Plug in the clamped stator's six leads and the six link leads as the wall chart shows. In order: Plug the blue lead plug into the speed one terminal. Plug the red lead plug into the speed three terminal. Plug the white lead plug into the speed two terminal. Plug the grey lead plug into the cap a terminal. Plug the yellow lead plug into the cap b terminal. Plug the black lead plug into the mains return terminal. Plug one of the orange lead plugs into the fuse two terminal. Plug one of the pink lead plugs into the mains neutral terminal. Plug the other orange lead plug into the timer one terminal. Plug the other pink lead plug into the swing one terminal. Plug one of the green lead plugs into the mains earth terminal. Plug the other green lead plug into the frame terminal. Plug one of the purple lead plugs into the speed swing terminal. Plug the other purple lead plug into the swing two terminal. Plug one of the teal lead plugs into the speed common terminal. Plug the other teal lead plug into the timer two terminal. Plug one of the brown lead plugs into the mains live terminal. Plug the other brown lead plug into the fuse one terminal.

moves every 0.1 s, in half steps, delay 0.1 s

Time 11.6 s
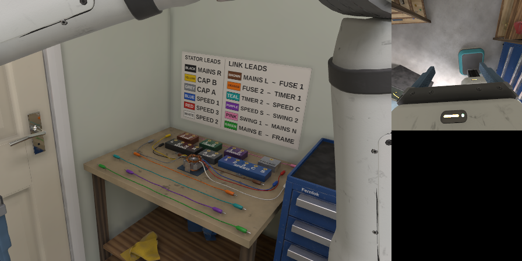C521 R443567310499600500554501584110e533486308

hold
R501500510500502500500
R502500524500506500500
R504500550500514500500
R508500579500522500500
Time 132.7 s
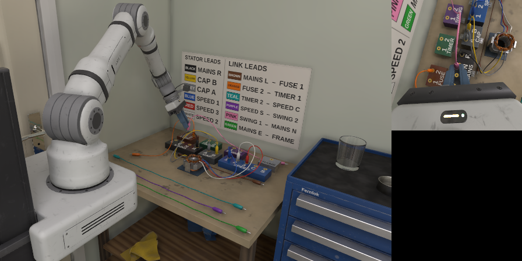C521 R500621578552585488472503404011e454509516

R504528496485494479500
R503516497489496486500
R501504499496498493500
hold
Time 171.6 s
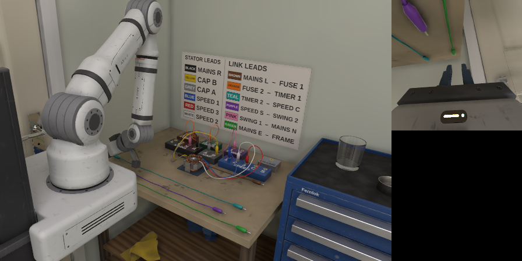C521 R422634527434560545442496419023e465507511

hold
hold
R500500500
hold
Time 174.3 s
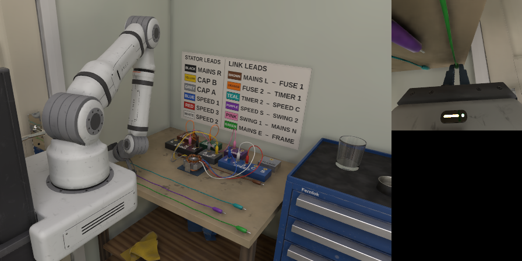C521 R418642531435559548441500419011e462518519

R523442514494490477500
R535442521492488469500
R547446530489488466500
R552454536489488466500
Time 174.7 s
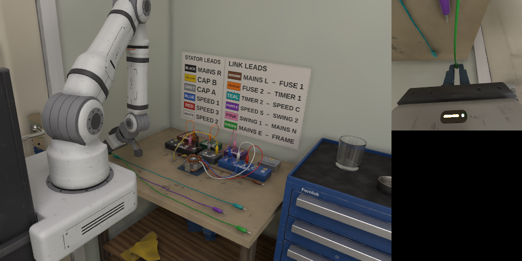C521 R423632534441570541447505416011e456499508

R558462541490488465500
R563468544490488465500
R565474545490488465500
R568478546490488465500
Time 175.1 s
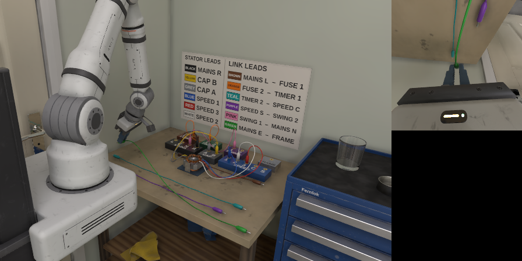C521 R437622544460587529457511410011e451486496

R569482547490488465500
R569486547490486465500
R571490548490486465500
R572492550490488465500
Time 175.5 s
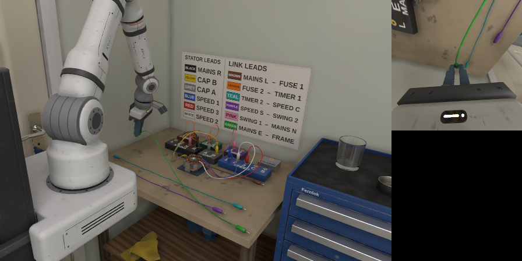C521 R452619554482596520470514406011e449484494

R572496550490488465500
R571498548490488465500
R573500548490488465500
R573504548489488463500
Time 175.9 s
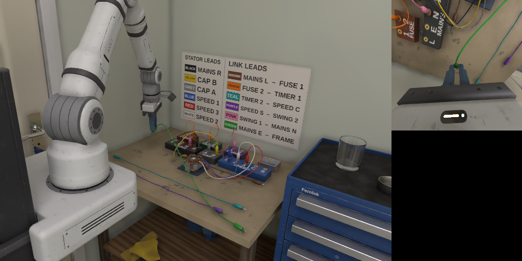C521 R467618565505599513482513403011e449488499

R573508548489488463500
R571512548490486465500
R568518546490486465500
R562524543490486465500
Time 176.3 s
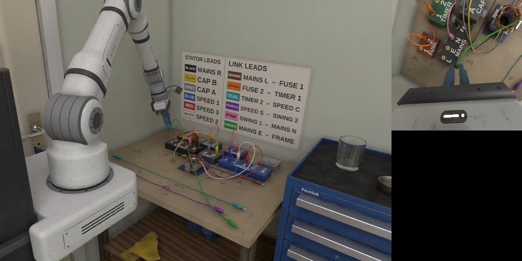C521 R480619574526596507492510401011e450496507

R549530533490488465500
R538532521490488465500
R523526509492490472500
R508516503494492480500
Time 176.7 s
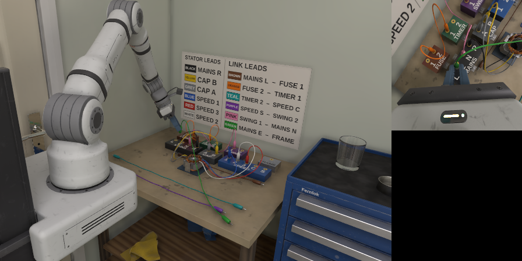C521 R492625582551586504504502400011e449507516

R503508500
hold
hold
R500500497
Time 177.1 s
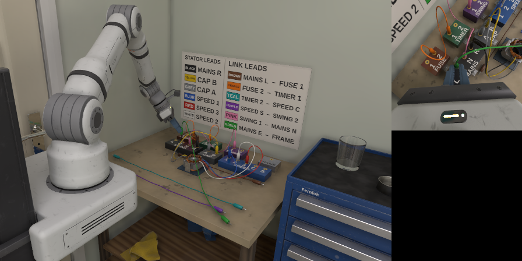C521 R493627582556582504506501400011e448510518

hold
hold
hold
hold
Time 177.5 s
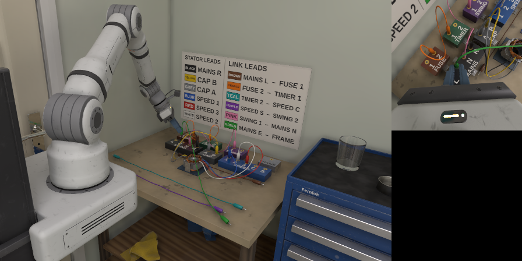C521 R493627582556583504506501400011e448510518

hold
hold
hold
hold
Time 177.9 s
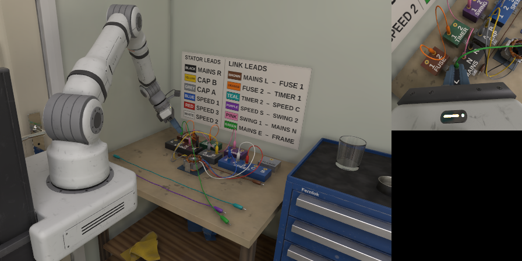C521 R493627582556583504506500400011e448510518

hold
hold
hold
hold
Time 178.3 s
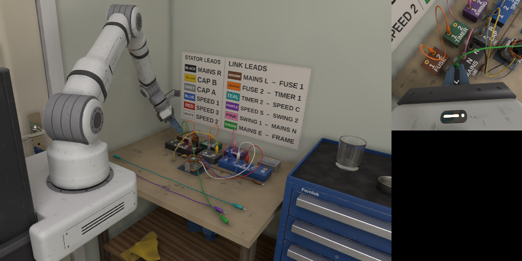C521 R493627582556583504506500400011e448510518

R500510500500500497500
R500522500499500496500
R500524500
R501516501
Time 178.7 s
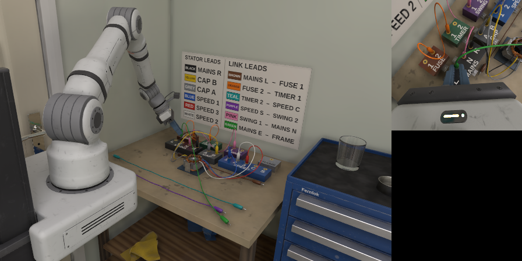C521 R493630582558582503506500400011e448512520

R503512500
R506510500
R508508500
R508508500
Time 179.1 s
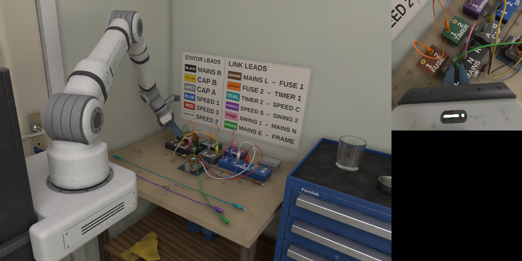C521 R493632582558582503506500400011e448515521

R506508500
R500512500
R499518499
R499522499
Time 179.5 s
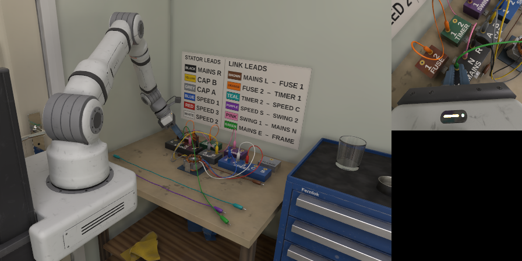C521 R494634582558582504506500400011e449516521

R499528499
R499532499
R500532497500498503500
R500522497
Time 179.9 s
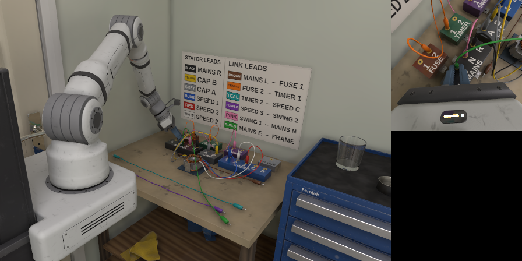C521 R494637582559580504506500400011e449518523

R501514499
R501504499
R500500500
R500496500
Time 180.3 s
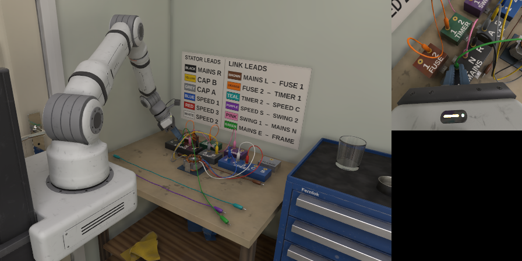C521 R494637582559581504507500400011e449518522

hold
hold
R499496499500500500512
hold
hold
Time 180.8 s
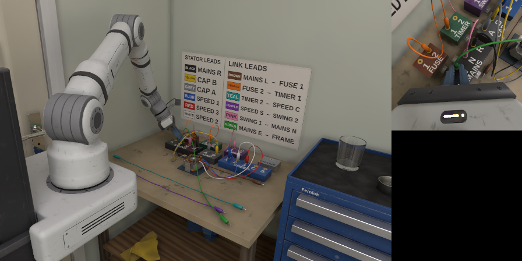C521 R494637582558581504507500400011e449517522

hold
R494492500
R484478499
R469460497
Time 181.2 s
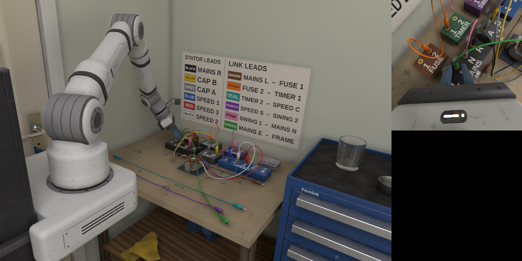C521 R494636582558581504507500400023e449517522

R453444496
R456442487497498503500
R476456473493494504500
R499474456487488507500
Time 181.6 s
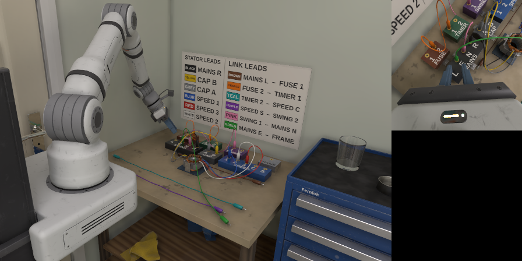C521 R487627582558581504507500400023e444508518

R510484442479482510500
R516488434476478513500
R517492429474476514500
R519494428474476514500
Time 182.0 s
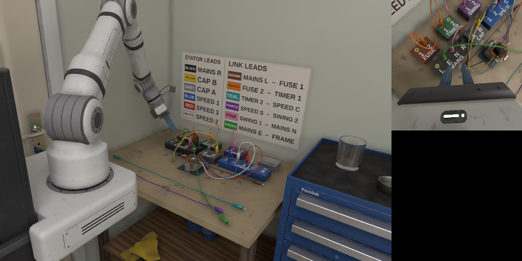C521 R486621572553585501518489402023e446500511

R519496431474476514500
R520496429473476513500
R520498429473476513500
R520498429474476514500
